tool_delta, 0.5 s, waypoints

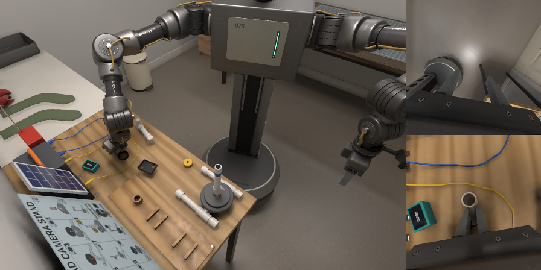R -404 807 671, -38 88 28, 59 0 81, 14. L 434 644 419, 0 100 0, -59 0 -81, 60. Base. Camera 1587, -2 73 68, 100 2 0

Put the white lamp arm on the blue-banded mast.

R495506441505500490486 L500500500 B500500500
